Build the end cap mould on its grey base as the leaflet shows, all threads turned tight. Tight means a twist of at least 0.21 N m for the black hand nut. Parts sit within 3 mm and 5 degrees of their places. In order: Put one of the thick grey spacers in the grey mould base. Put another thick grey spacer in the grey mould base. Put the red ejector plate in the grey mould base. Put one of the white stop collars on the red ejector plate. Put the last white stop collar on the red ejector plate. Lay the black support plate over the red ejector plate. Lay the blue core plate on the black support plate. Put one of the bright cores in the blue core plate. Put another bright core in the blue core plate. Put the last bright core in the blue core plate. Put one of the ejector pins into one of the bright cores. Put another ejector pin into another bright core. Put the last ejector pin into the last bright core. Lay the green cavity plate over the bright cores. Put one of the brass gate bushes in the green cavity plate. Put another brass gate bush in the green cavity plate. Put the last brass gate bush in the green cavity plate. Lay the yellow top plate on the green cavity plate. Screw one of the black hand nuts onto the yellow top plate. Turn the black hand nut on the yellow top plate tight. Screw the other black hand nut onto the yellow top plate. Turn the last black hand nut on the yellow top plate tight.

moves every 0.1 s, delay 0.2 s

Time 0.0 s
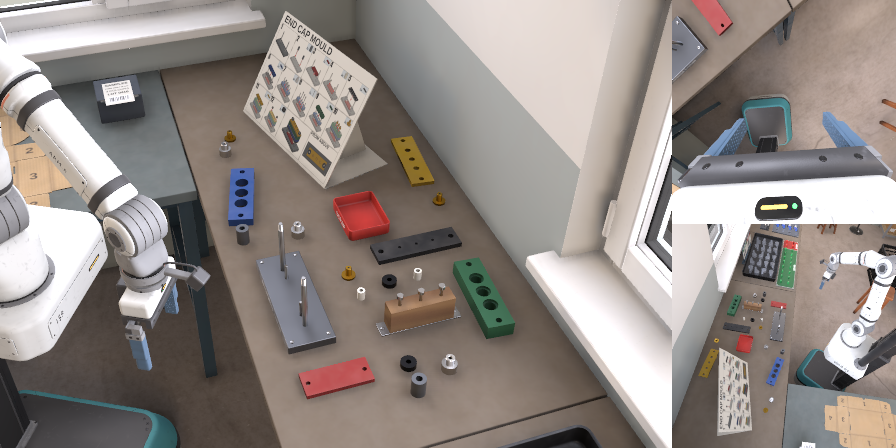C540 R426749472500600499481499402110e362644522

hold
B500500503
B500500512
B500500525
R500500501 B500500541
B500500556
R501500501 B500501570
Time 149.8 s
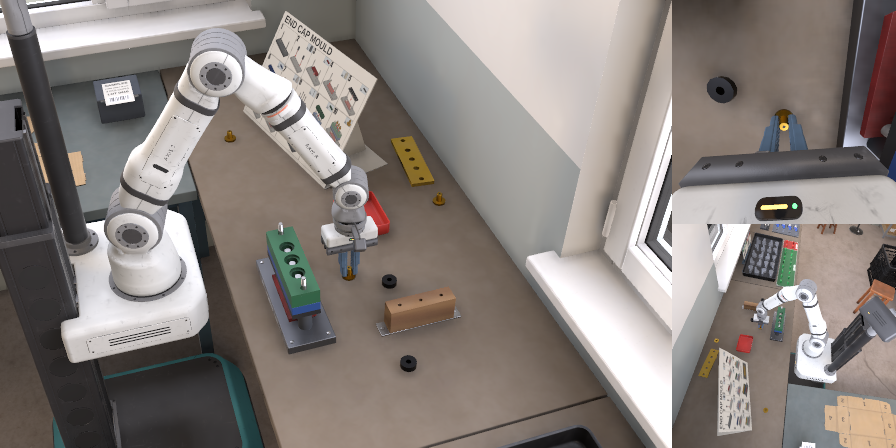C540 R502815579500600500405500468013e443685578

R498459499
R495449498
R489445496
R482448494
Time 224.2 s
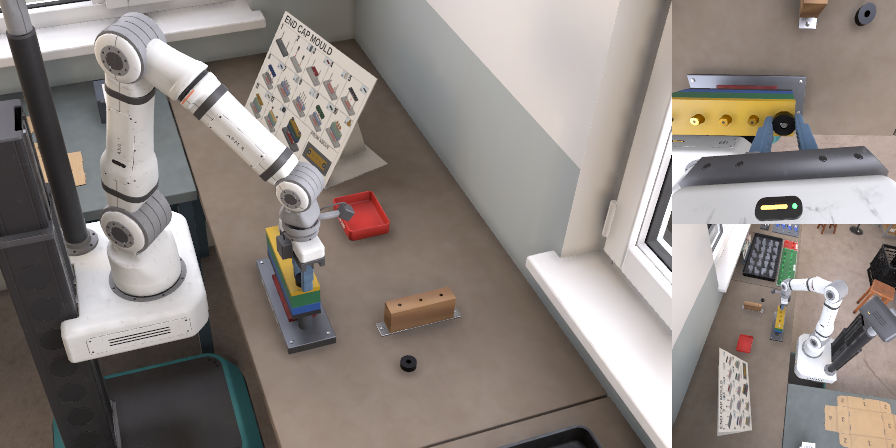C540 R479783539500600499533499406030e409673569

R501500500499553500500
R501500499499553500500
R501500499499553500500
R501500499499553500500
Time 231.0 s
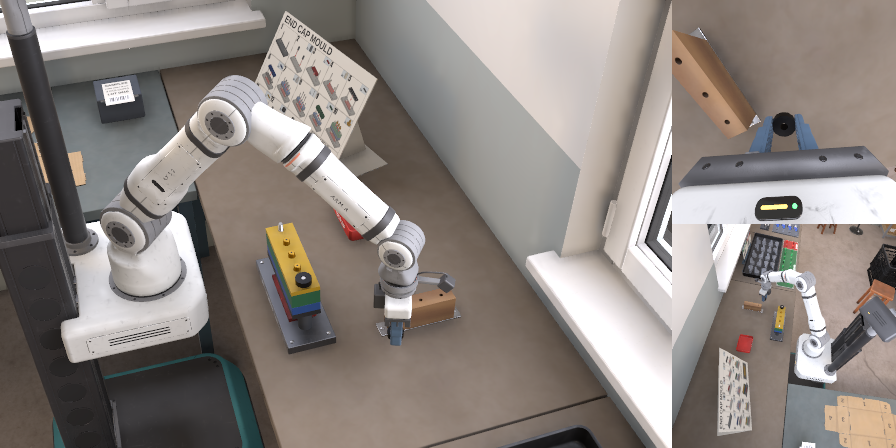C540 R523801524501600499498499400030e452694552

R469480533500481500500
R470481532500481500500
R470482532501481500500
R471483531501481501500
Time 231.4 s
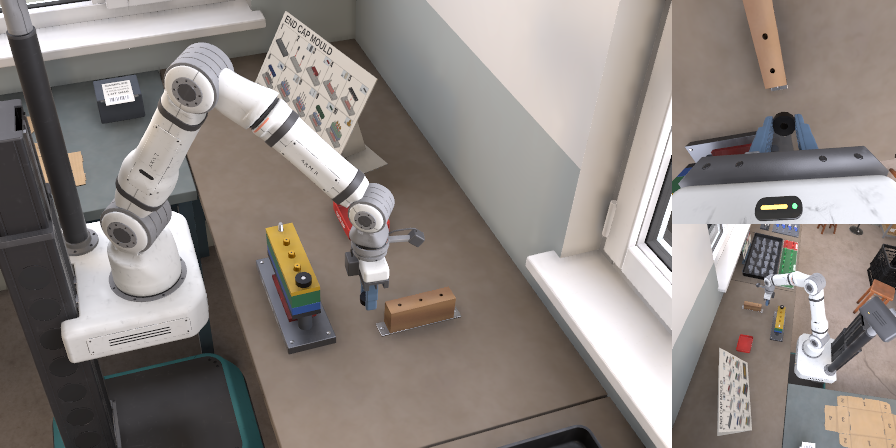C540 R510792538501600499526499403030e438683561

R471483531500481501500
R471483531500481500500
R470482532500481500500
R469481532501481500500
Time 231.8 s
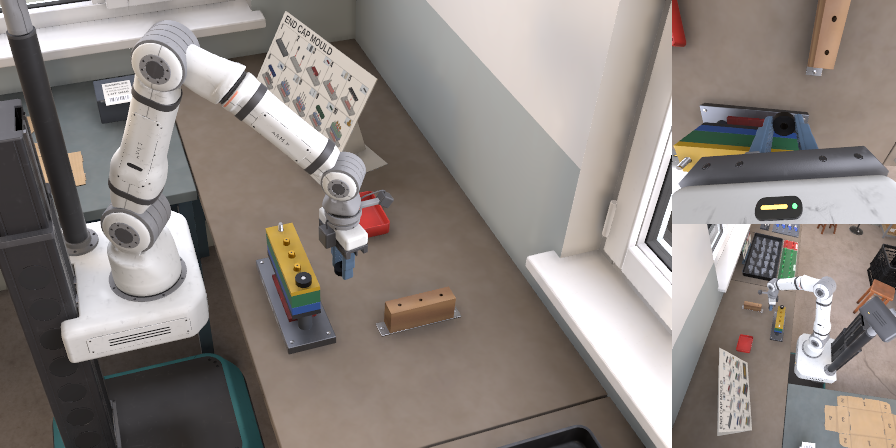C540 R497785551500600500552500414030e423676568

R468482533501481501500
R467482535500481501500
R466483537500481500500
R465485538501482500500
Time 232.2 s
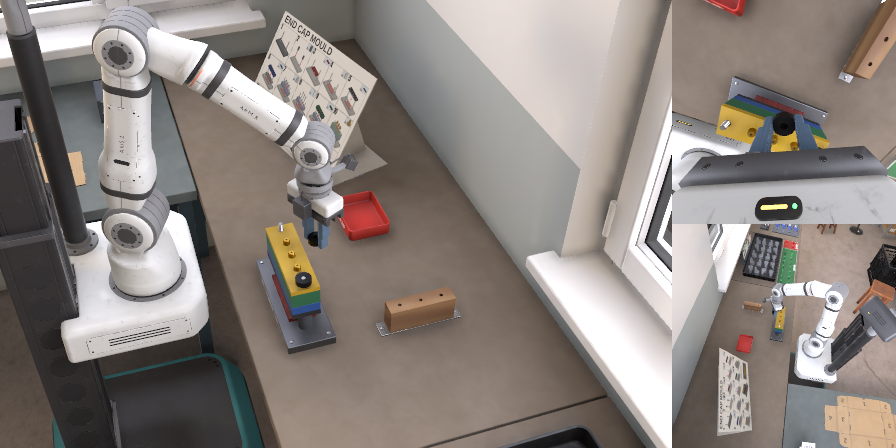C540 R484777565500600500574500432030e406673574

R469492533501485501500
R477501524501489501500
R487505514501494500500
R495503506500498500500
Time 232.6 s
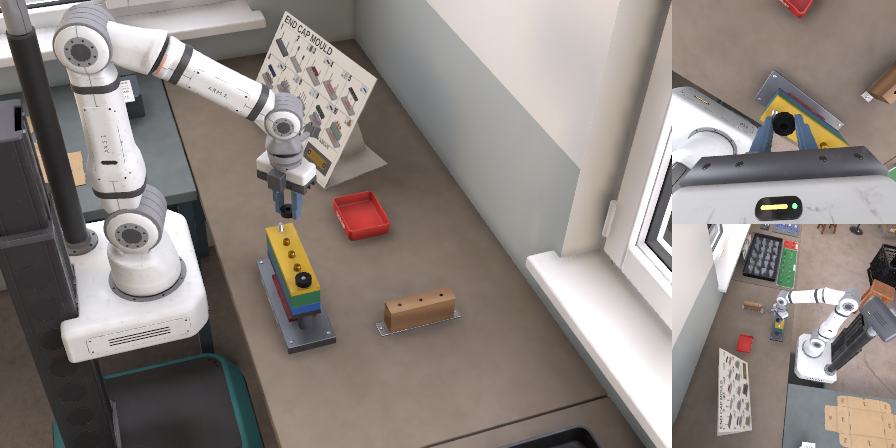C540 R470773580500600500588500452030e389672575

R499501502
hold
hold
R498505495
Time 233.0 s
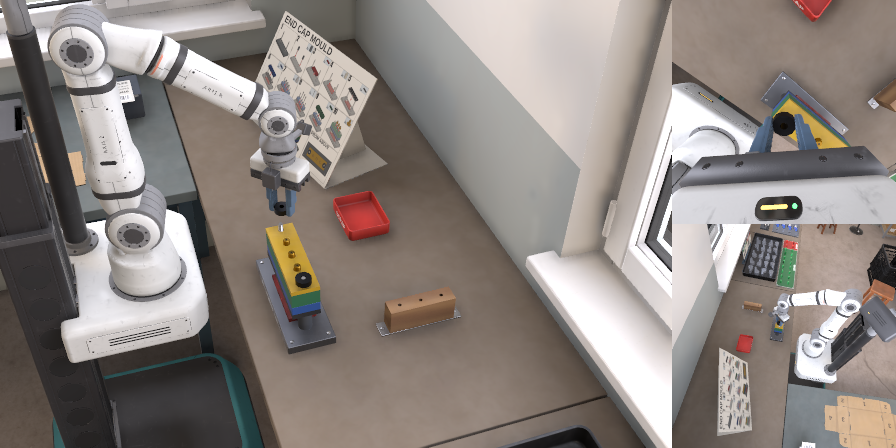C540 R468774582500600500590500455030e386672575

R497510492
R498511493499500500500
R499510496
R500511498
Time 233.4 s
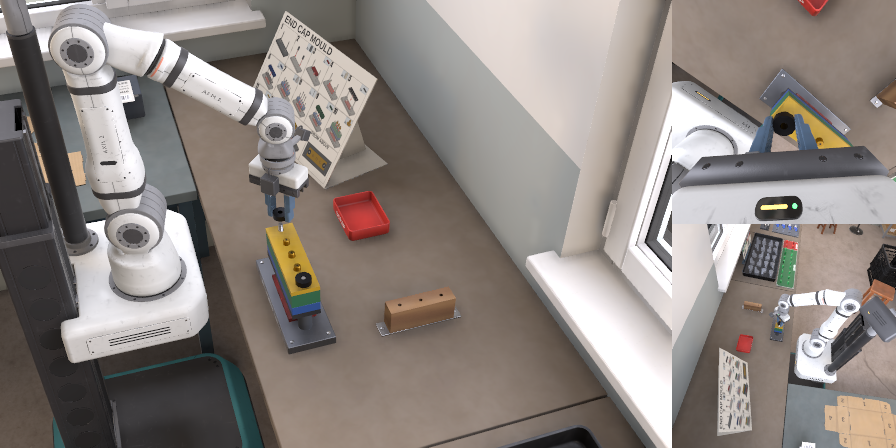C540 R467777580500600500589500455030e386672575

R500512499
R500508500
hold
hold
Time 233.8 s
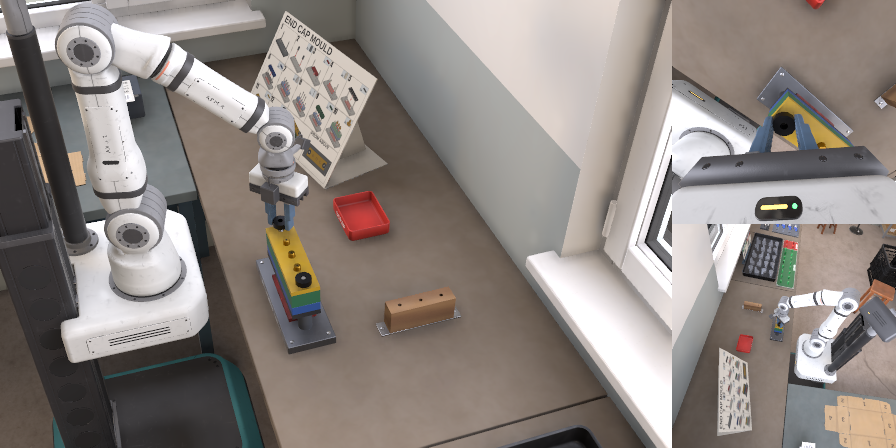C540 R467782579500600499590500455030e389672575

R500501499500521499500
R500501499500543499500
R500501500500553499500
R500501500500555499500
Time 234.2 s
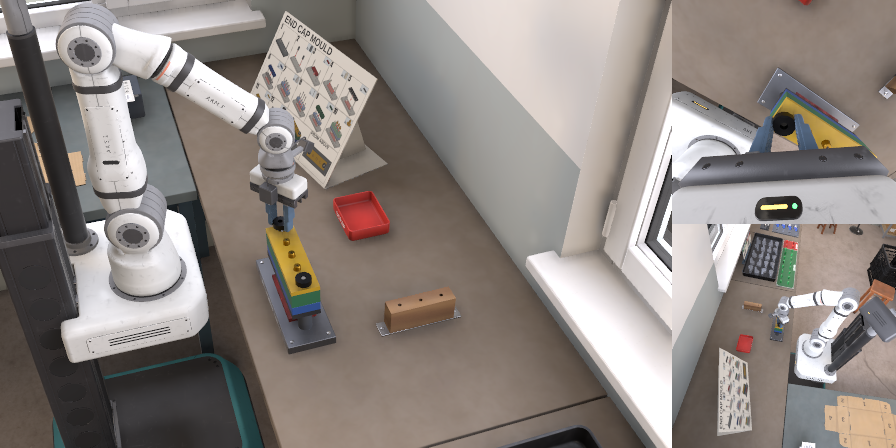C540 R467782579500600499579499439030e390672575

R500501500499555499500
R500501500499554500500
R500501500500554500500
R500501500499555499500
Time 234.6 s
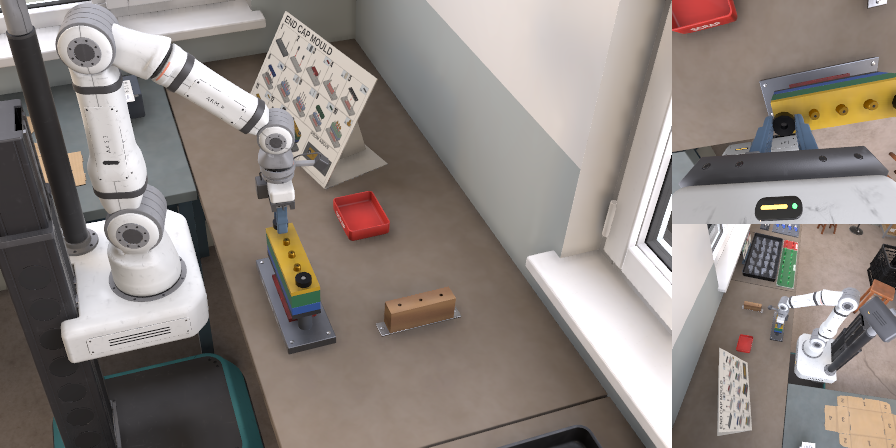C540 R467782579500600499513499401030e390672575

R500501500499555500500
R500501500500555500500
R500501500500554500500
R500501501500554500500
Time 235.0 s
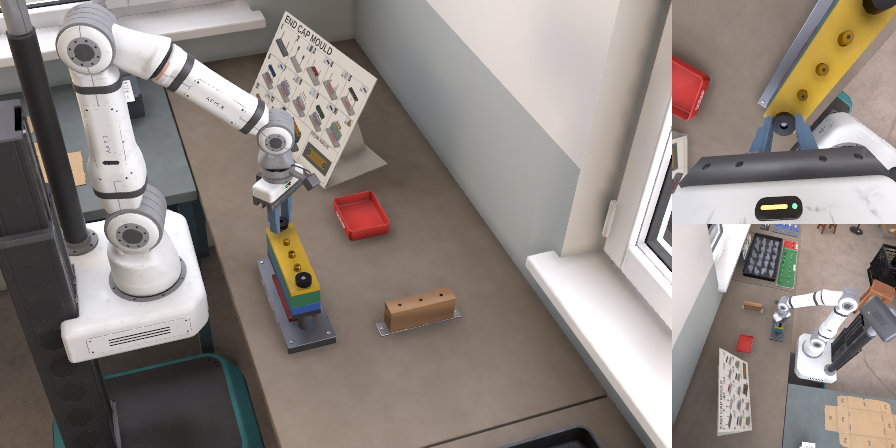C540 R467782579500600499438500421030e390672575

R500501501499555500500
R500501501499555500500
R500501501500554500500
R500501501500554500500
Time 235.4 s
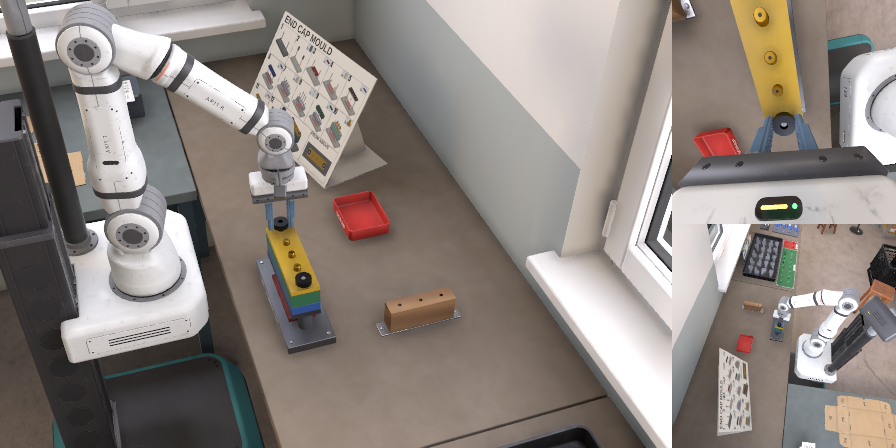C540 R467782579500600499401500488030e390672575

R500501501500555499500
R501501501500555499500
R501501501500554500500
R501501501499550500500
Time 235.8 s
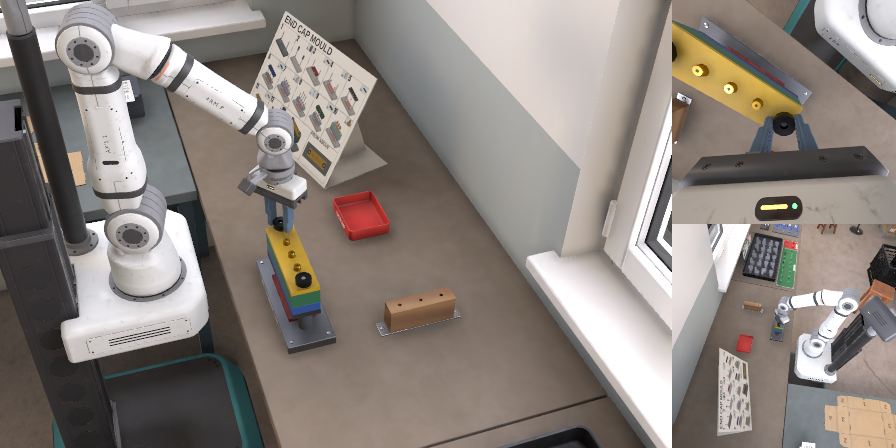C540 R467782579500600499422501562030e389672575

R501501500499533500500
hold
hold
hold
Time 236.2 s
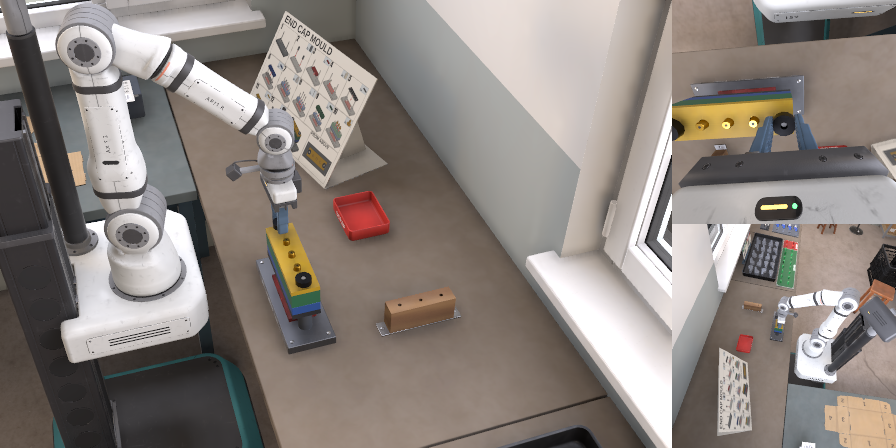C540 R466782579500600499468501595030e390672575

R501501500500500499511
hold
hold
hold
R500499500500488500500
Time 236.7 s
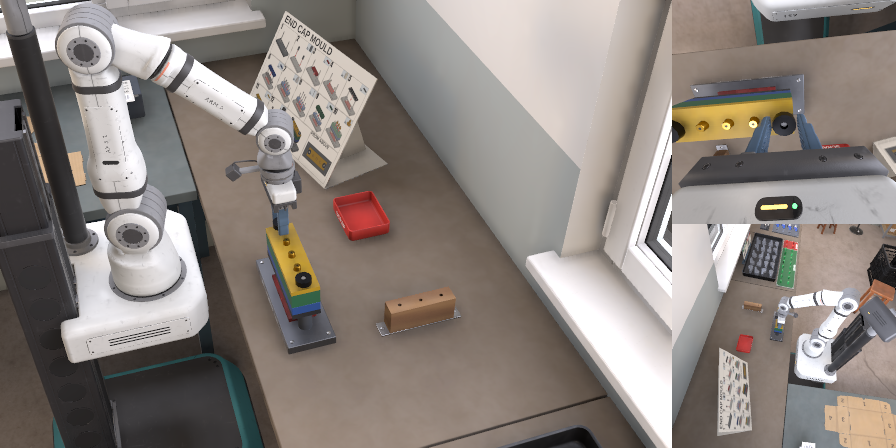C540 R467782579501600500468501595041e389672575

R500499500500467501500
R500500500500451501500
R500500500500445500500
R500500500500444500500
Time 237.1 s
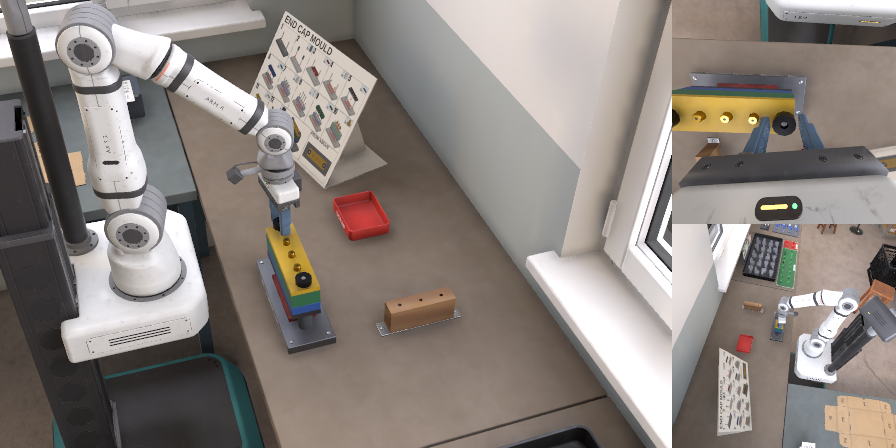C540 R467782579500600499449501586041e390672575

R500500500500445500500
R500500500500445500500
R500500500500445500500
R500500500500444500500
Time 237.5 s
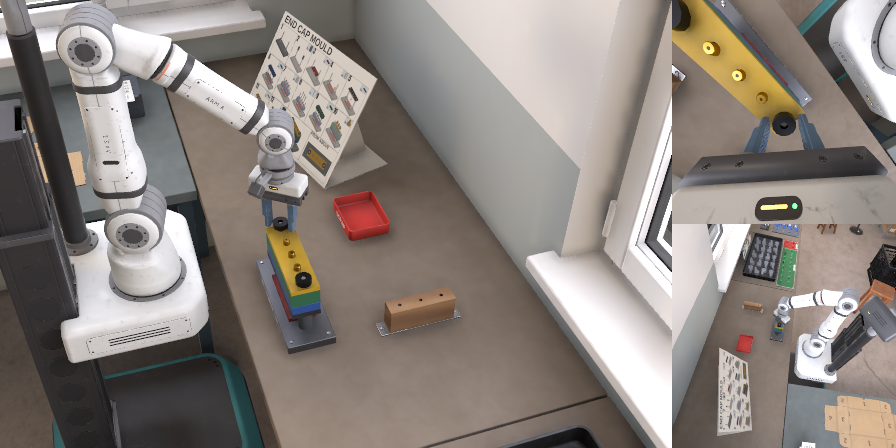C540 R467782579500600499403501522041e390672575

R500500500500444501500
R500500500500445501500
R500500500500445500500
R500500500500444500500
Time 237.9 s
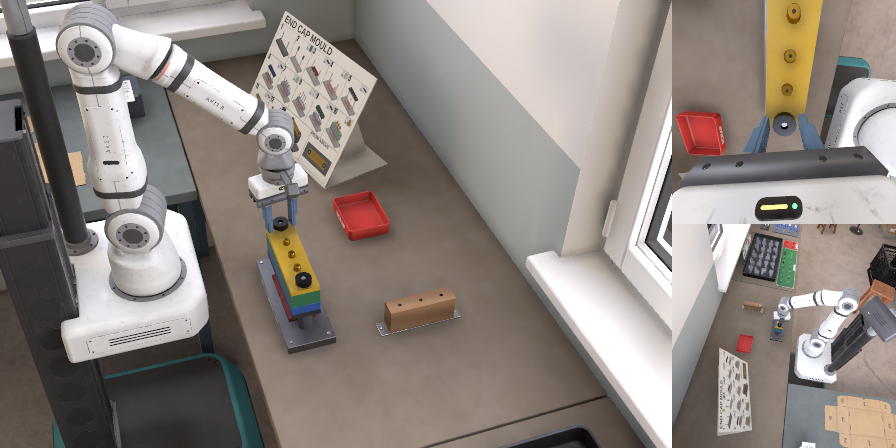C540 R467782579501600499417500444041e390672575

R500499500500444500500
R500499500500445501500
R500500500500445501500
R500500500500445500500
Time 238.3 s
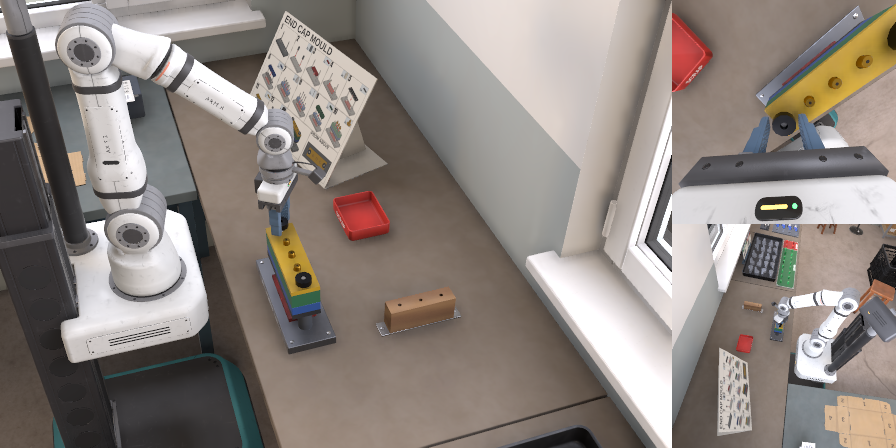C540 R467782579501600499483499401041e389672575

R500500500500444500500
R500500500500444500500
R500500500500445501500
R500500500500445501500
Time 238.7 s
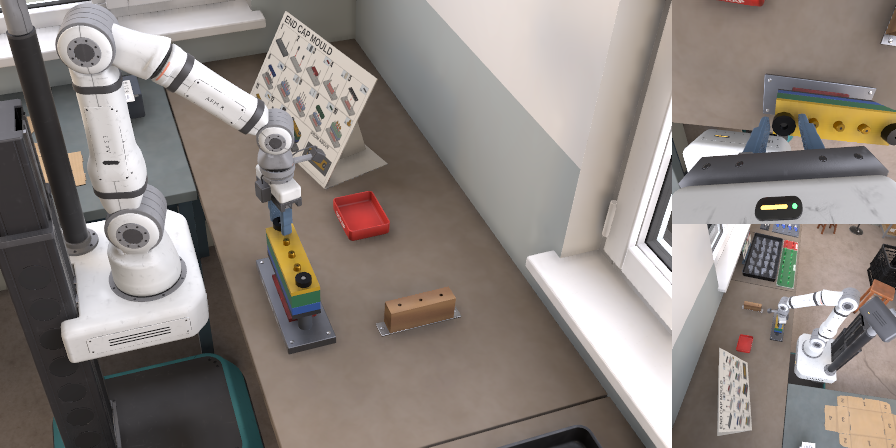C540 R467782579501600499560499420041e389672575

R500500500500444500500
R500500500500444500500
R500500500500445500500
R500500500500445500500
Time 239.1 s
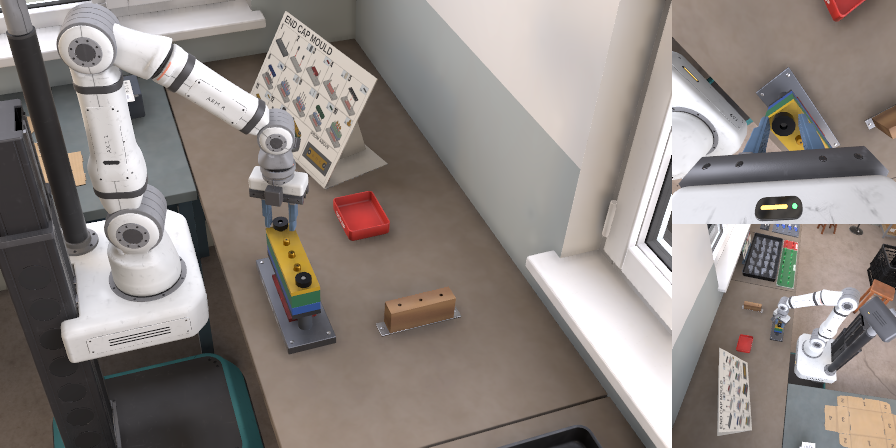C540 R467782579500600499599500489041e390672575

R500500500500445500500
R500499500500444500500
R500500500500444501500
R500500500500455501500
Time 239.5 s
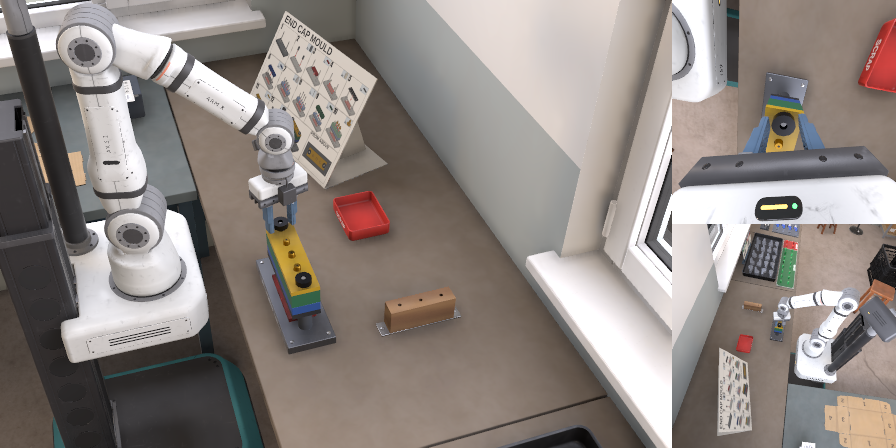C540 R467782579501600499577500564041e390672575

R500500500500473500500
R500500500501488500500
R500500500500496500500
R500500500500499500500
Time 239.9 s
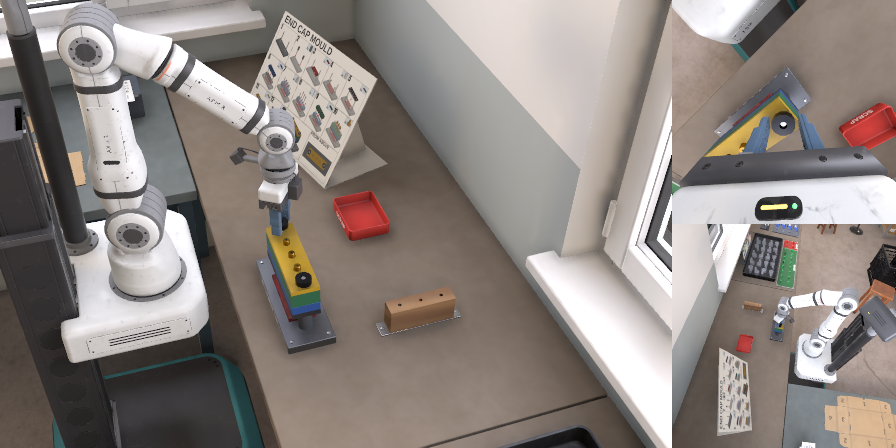C540 R467782579500600499524501597041e390672575

hold
R500499499500500500460
hold
R500500500
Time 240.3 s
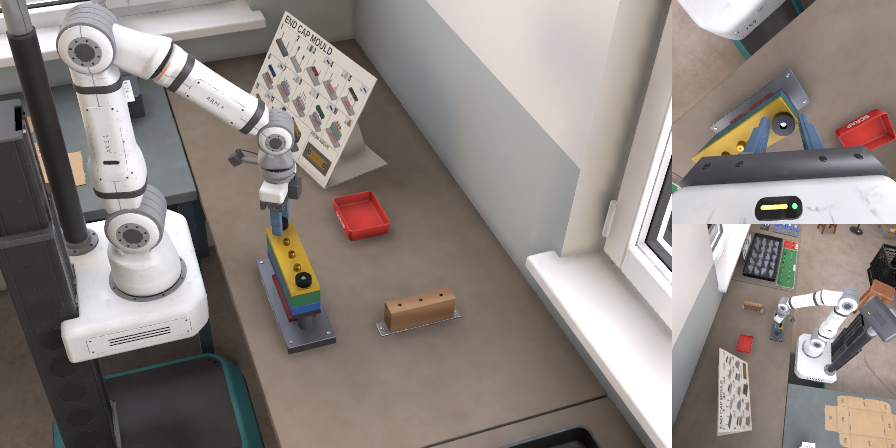C540 R467782579500600499520501598041e390672575

hold
hold
hold
R500500500500513500500
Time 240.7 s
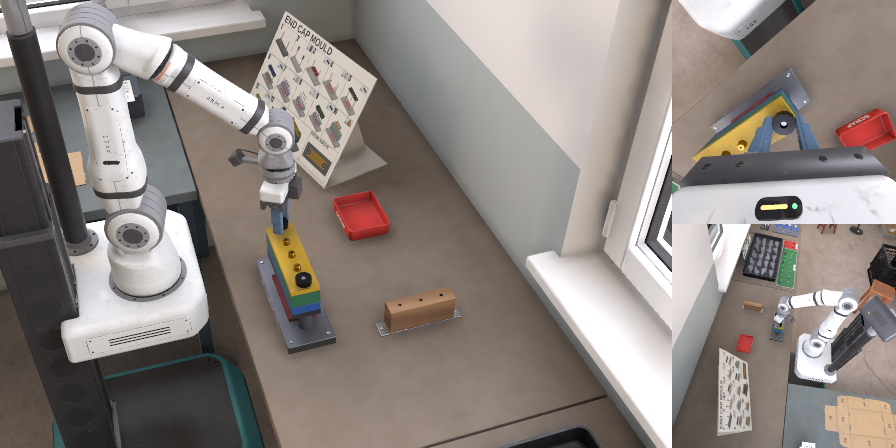C540 R467782579500600499520501598032e390672575

R500500500500535500500
R500501500500550500500
R500501500500555499500
R500501501500556499500
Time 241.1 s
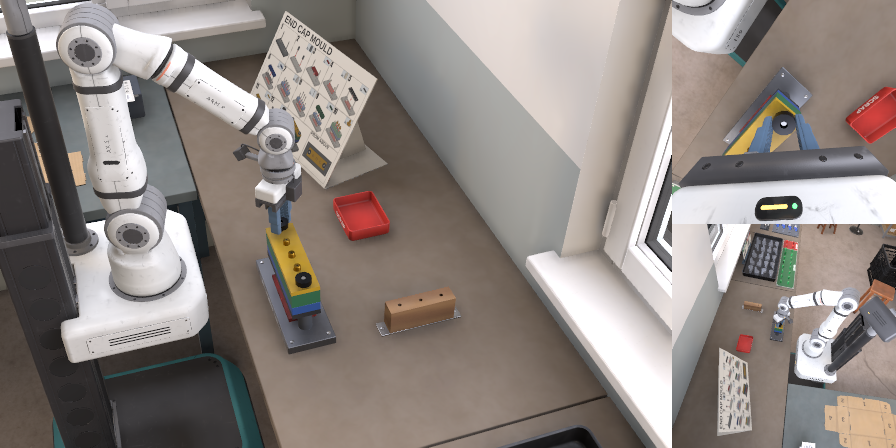C540 R467782579500600499550501586032e390672575

R500501501500556500500
R500501501500556500500
R500501501500556500500
R500501501500556500500
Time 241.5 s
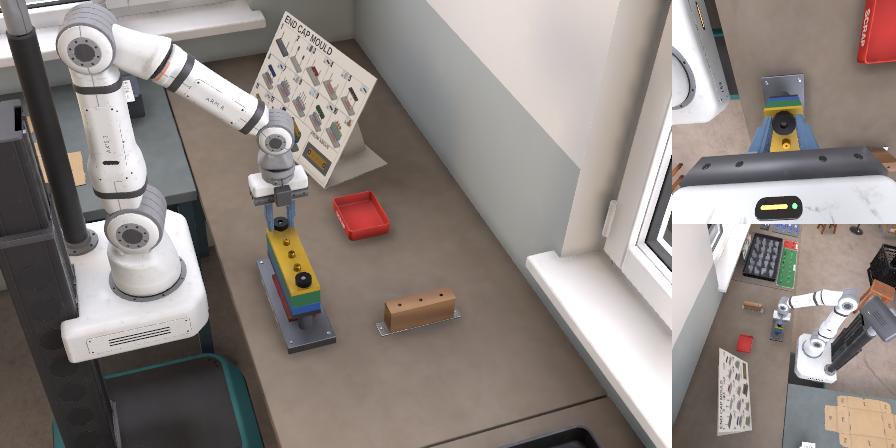C540 R467782579500600499597500522032e390672575

R500501501500557499500
R501501501500557499500
R501500501500556500500
R501500501500556500500
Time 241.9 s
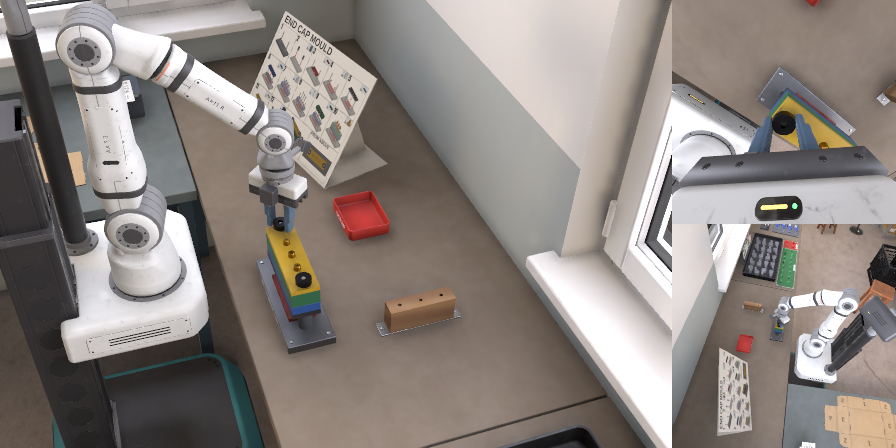C540 R467782579500600499582499443032e390672575

R501500500500556499500
R501500500500556499500
R501500500500556499500
R501500500500556499500
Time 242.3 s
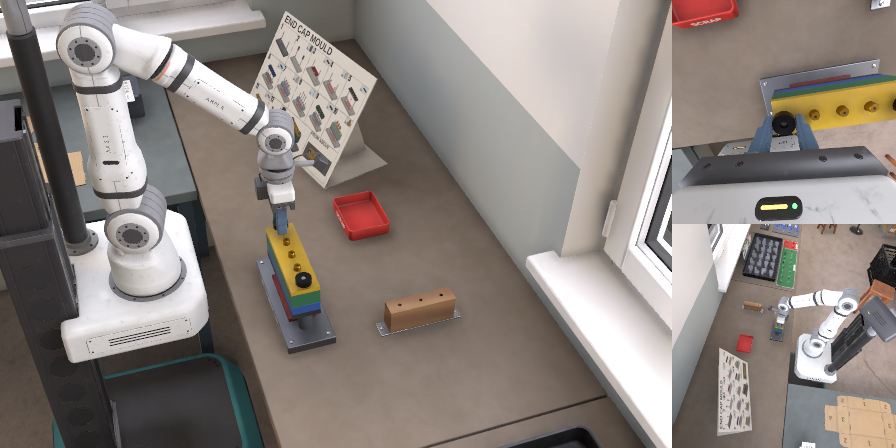C540 R466782579500600499515499401032e390672575

R501500500499556499500
R501500500499557500500
R501500500500557500500
R501500500500556500500
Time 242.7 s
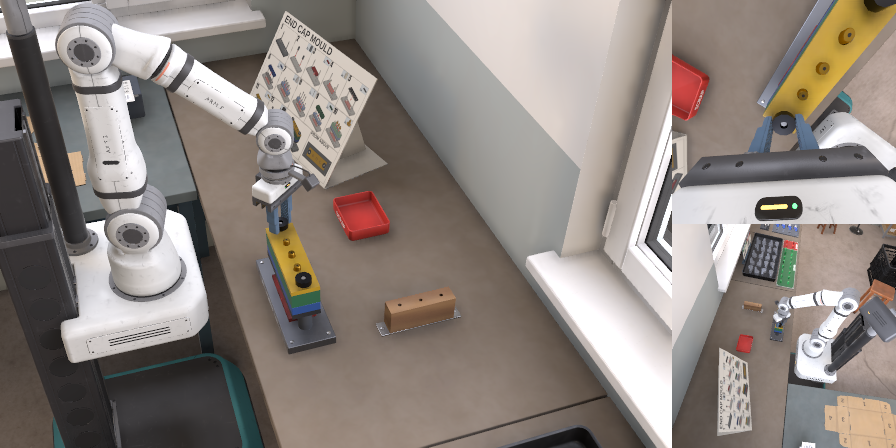C540 R466782579501600499438500422032e389672575

R501500499500556500500
R501500499499556500500
R500500499499556500500
R500500499500556499500
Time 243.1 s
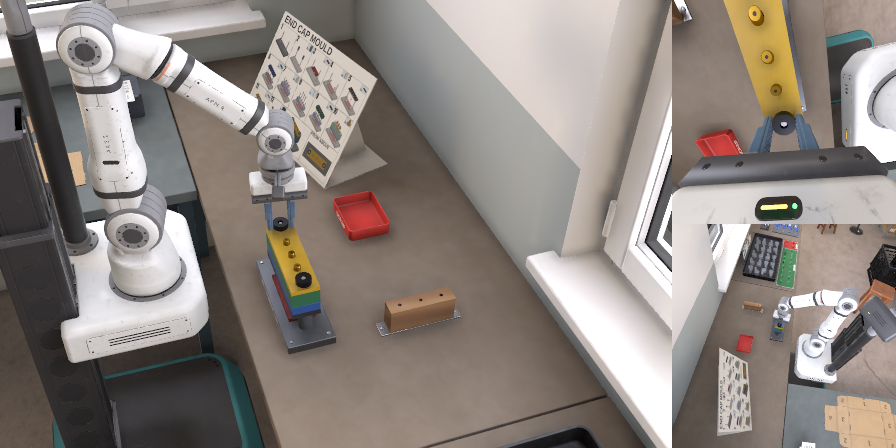C540 R467782580500600500400500493032e390672575

R500500499500556499500
R500500499499556500500
R500500500499557500500
R500500500500544500500
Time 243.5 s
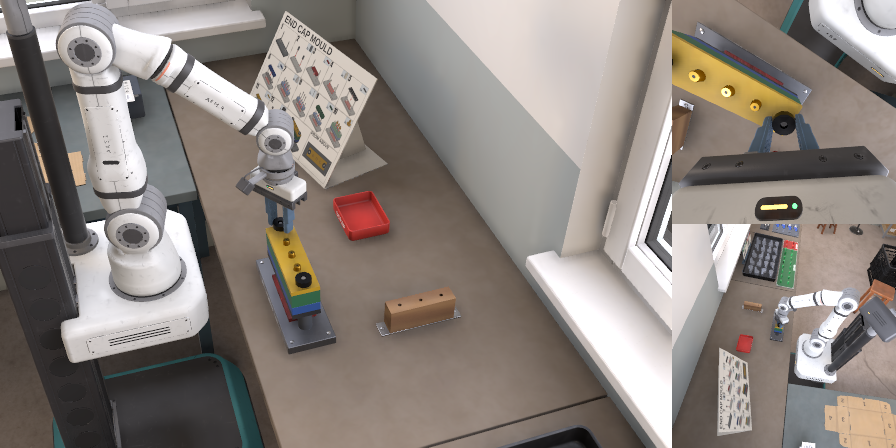C540 R467782579501600500426501568032e390672575

R500500500500522500500
hold
hold
hold
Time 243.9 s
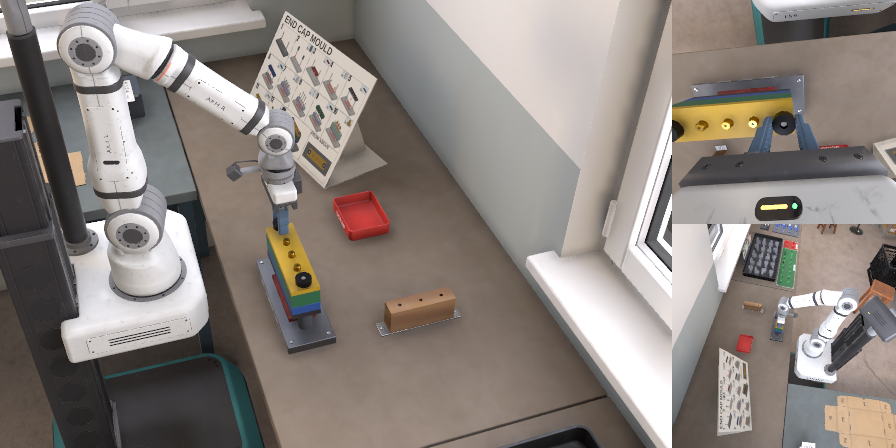C540 R467782579500600499468501595032e390672575

R500500500500500500510
hold
hold
hold
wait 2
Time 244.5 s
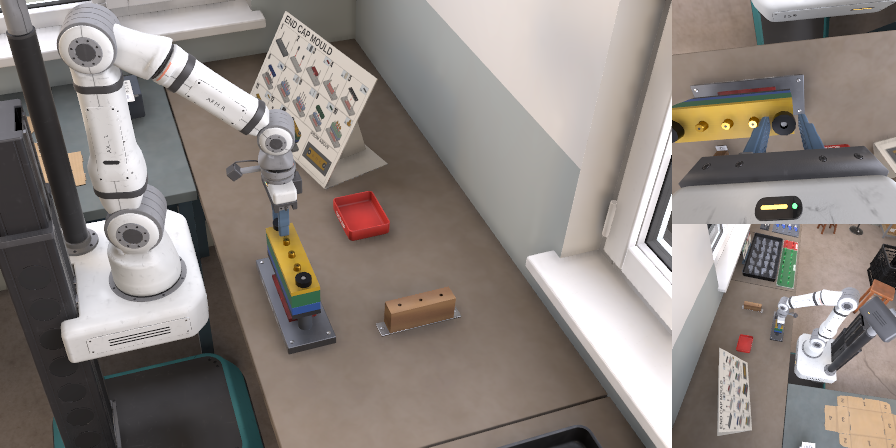C540 R467782579500600499469501595042e390672575

R500500500500488500500
R500500500500466500500
R500500500500451500500
R500500500500446500500
R500500500500445500500
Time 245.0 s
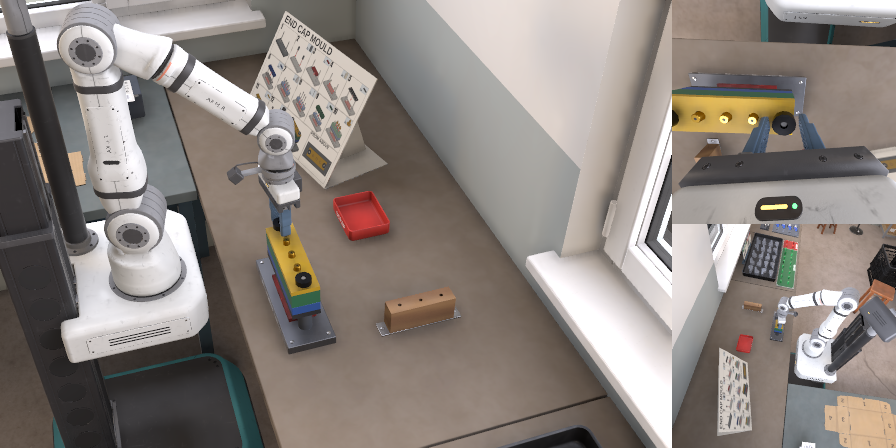C540 R467783579500600499448501586042e390672575

R500500500500444500500
R500500500500444500500
R500500500500444501500
R500500500500445501500
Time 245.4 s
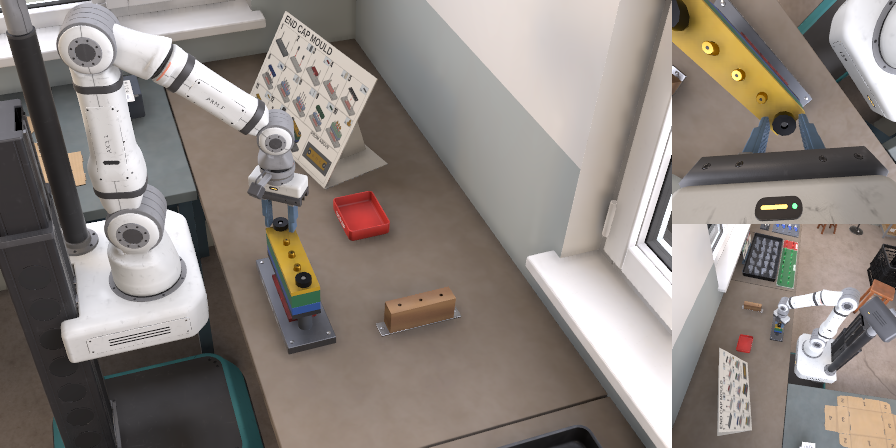C540 R467783579501600499403501522042e390672575

R500500500500445500500
R500499500500445500500
R500499500500444501500
R500500500500444501500
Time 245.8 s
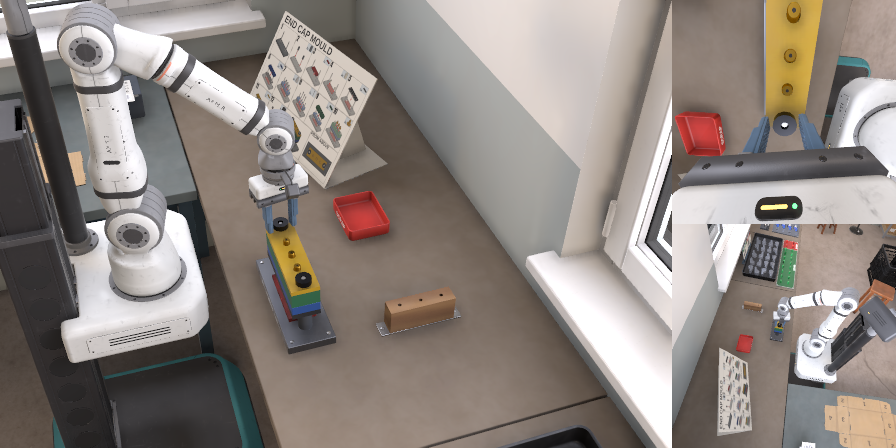C540 R467783579501600499417500445042e390672575

R500500500500445500500
R500500500500445500500
R500500500500444501500
R500500500500444501500
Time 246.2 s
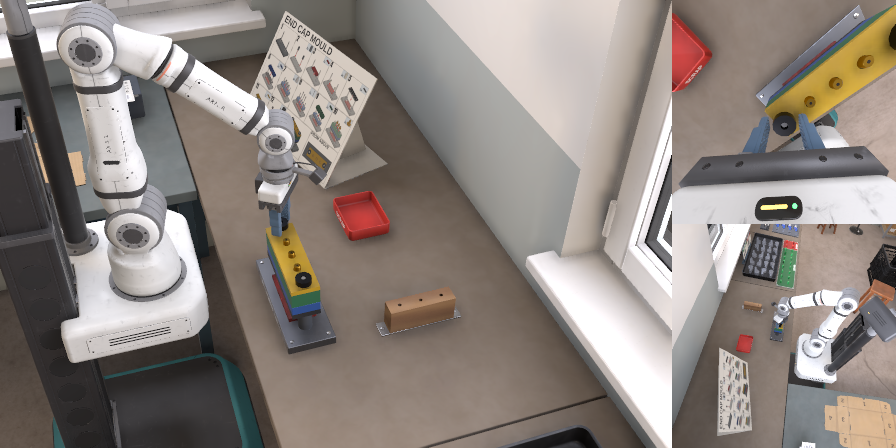C540 R467782579501600499483499401042e390672575

R500500499500445500500
R500500499500445500500
R500500500500445500500
R500500500500444501500
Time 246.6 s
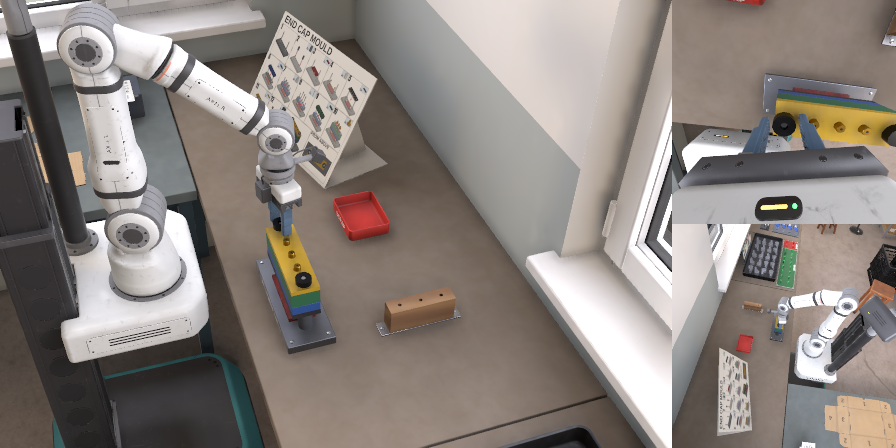C540 R467783579501600499560499420042e390672575

R499500500500444501500
R500500500500445500500
R500499500500445500500
R500499500500444500500
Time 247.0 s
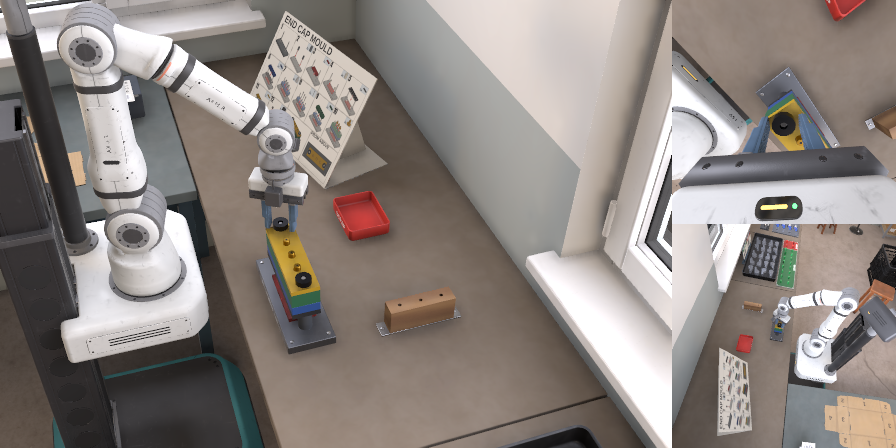C540 R467783579500600499599500489042e390672575

R500500500500444500500
R500500500500445500500
R500500500500445501500
R500500500500455501500
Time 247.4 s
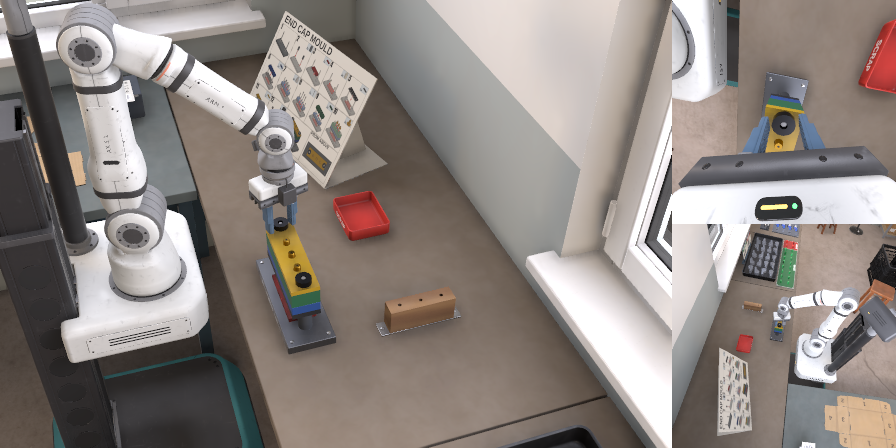C540 R467783579501600499576500565042e390672575

R500500500500472500500
R500500500501487500500
hold
R500500500500500500500
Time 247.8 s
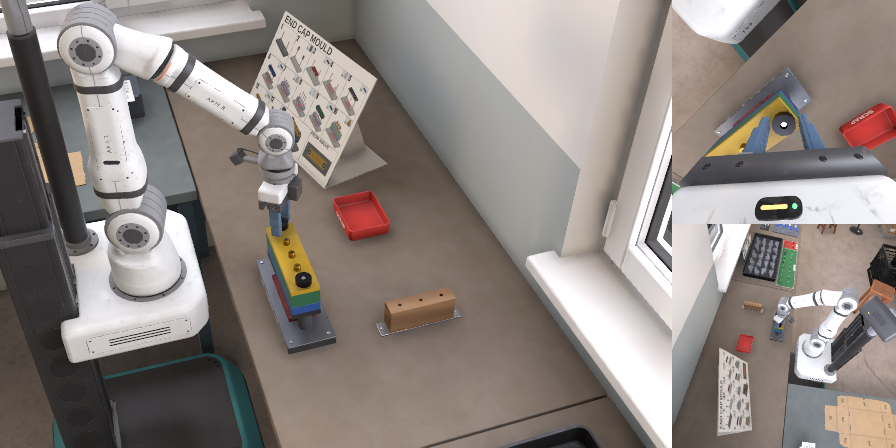C540 R467783579500600499524501597042e390672575

hold
R500500500500500500460
R501500500500500500460
R500500500500500500460
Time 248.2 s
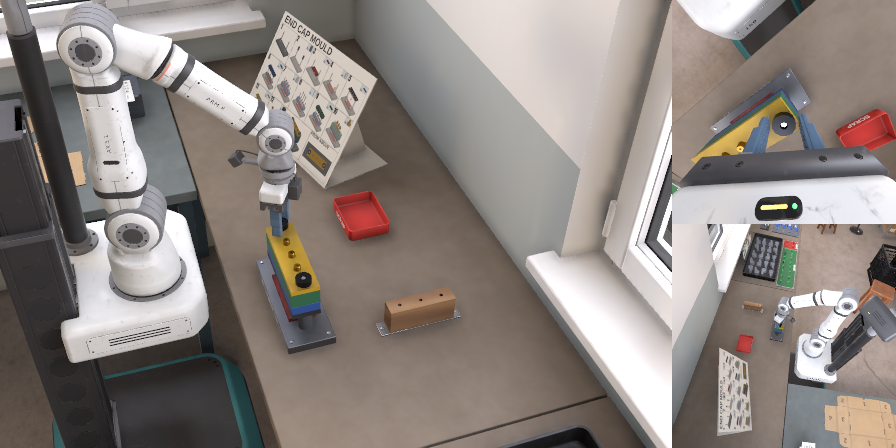C540 R467783579500600499520501598042e390672575

R500499500500500500461
hold
hold
R500500500500513500500
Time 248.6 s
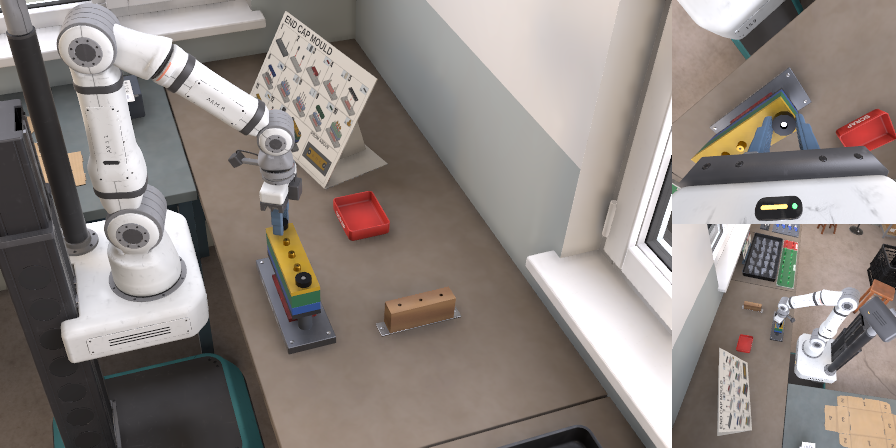C540 R467783579500600499520501598032e390672575

R500500500500534500500
R500500500500550500500
R500500500500555500500
R500500500500556499500
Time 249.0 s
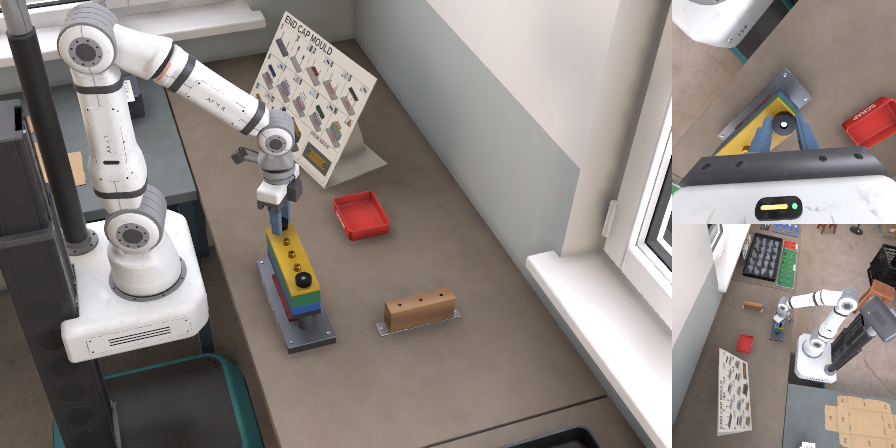C540 R467783579500600499541501591032e390672575

R500500501500556499500
R500500501500557500500
R500500501500557500500
R500500501500556500500
